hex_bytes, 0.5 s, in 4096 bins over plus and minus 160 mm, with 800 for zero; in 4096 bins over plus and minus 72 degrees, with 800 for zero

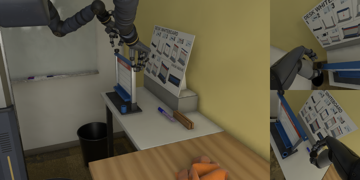R 12 318 1095, 1 100 0, 62 0 78, 19, tips 15 28 124, 24 62 126, 6 62 125, -10 43 56, -22 42 51. L -101 273 1405, 0 100 0, -70 0 -72, 37, tips 15 -21 125, 23 -73 126, 6 -72 126, -10 -40 66, -22 -39 60. Camera 571, 0 36 93, 100 0 0

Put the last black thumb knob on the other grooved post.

ABBA0960D8027FF753F368008008008008008008008008008008008008008008008008008008008008009E2800800800800800800800800800800800800800800800
